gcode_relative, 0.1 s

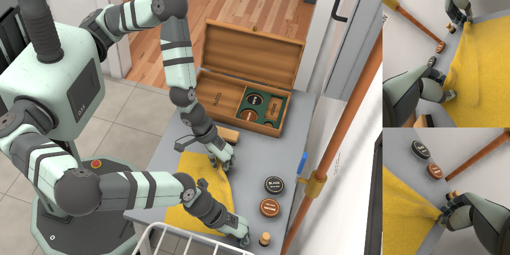R 622 -174 22, 1 -1 -100, 98 19 1, 16, tips 13 27 105, 18 57 105, 3 54 105, -11 55 103. L 524 16 25, -1 1 -100, -99 16 1, 15, tips 13 -26 105, 18 -53 107, 3 -55 107, -11 -53 103. Base. Camera 659 -640 1049, -20 59 -78, 94 33 1

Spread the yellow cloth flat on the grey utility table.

T1 G91 G1 X0.0 Y0.0 Z0.0 A0.0 B0.0 C0.0 S30.0
T1 M100 (middle) 0.3 1.4 0.4
T1 M100 (ring) -0.2 1.9 0.3
T2 G91 G1 X0.0 Y0.0 Z0.0 A0.0 B0.0 C0.0 S30.7
T2 M100 (ring) 0.7 -1.4 -0.9
